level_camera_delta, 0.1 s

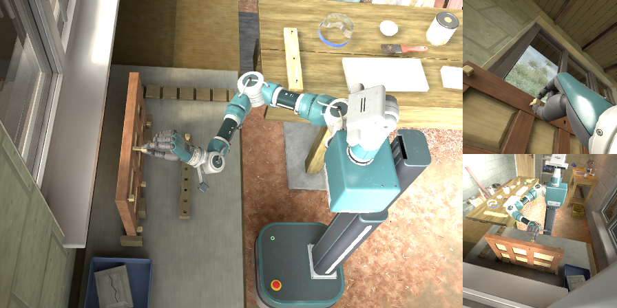R -127 1301 749, -100 2 -4, -2 -100 5, 3, tips 15 33 124, 16 57 125, 6 44 68, -9 40 60, -19 35 59. Base. Camera 1615, 8 86 50, 100 -10 0

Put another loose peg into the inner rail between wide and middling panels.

R497500501500500500497t504527489i506472486m500500500r500500500l501500500 B500500500
